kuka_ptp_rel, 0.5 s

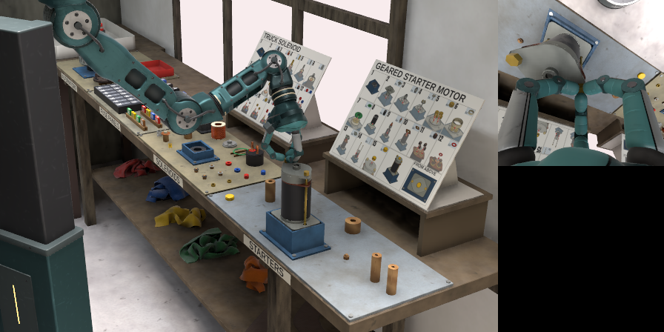R joints 34 38 79 -42 -108 -109, 451 -329 211, 2 0 -100, 51 86 1, 7, tips 0 -12 137, 11 6 137, -9 5 135. Torso joints 827. Base. Camera -1070 -1146 951, 78 48 -40, 52 -85 0

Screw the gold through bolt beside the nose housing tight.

PTP_REL {A1 5.24, A2 -8.81, A3 18.35, A4 29.42, A5 20.43, A6 -55.11}
GRIP(9.0)
SET_middle({middle_x -1.6, middle_y 0.3, middle_z 1.6})
